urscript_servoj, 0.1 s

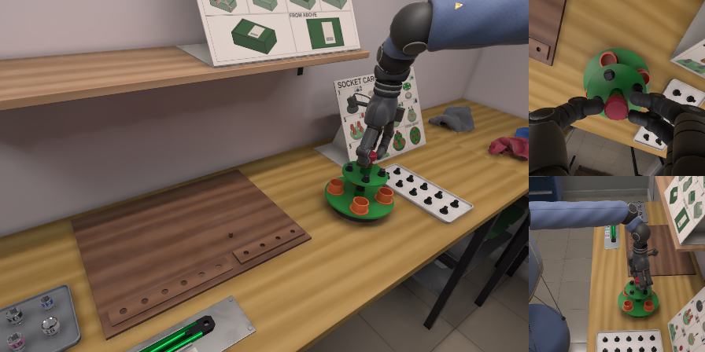R joints 150 26 -147 99 -62 48 -149, 757 -287 153, -1 0 -100, 44 -90 0, 36, tips 0 -30 159, 15 28 161, -15 28 160. Torso joints 359. Base. Camera 262 327 574, 71 -43 -55, -48 -87 6
servoj([2.6255, 0.4600, -2.5653, 1.7293, -1.0848, 0.8344, -2.5963])
rq_move(195)
set_thumb([0.000, -0.030, 0.159])
set_index([0.015, 0.028, 0.161])
set_middle([-0.015, 0.028, 0.160])
set_torso([0.359])
set_base([0.000, 0.000, 0.0000])

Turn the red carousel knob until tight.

servoj([2.6172, 0.4672, -2.5478, 1.7218, -1.1084, 0.8314, -2.5993])
rq_move(207)
set_thumb([0.000, -0.024, 0.159])
set_index([0.015, 0.022, 0.161])
set_middle([-0.015, 0.023, 0.160])
set_torso([0.358])
set_base([0.000, 0.000, 0.0001])
